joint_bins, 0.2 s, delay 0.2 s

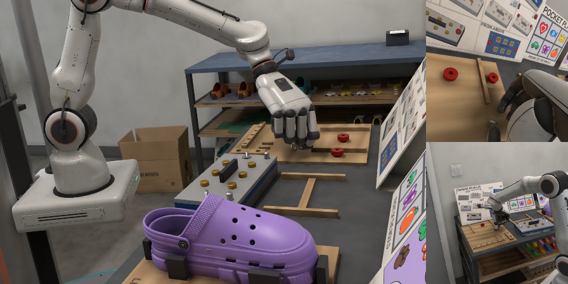R joints 1 15 104 -52 57 66, 644 -95 822, -3 7 -100, 50 -86 -8, 14, tips 24 42 155, 24 93 157, 9 62 105, -14 58 93, -30 56 84. Torso joints 333. Base. Camera 482 -1199 1224, -4 95 -31, 99 0 -11

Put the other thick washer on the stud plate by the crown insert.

127 128 129 125 128 130 25 128 128 128 128 127 128 128 128 128 128 128 128 128 128 128 128 128 128 128
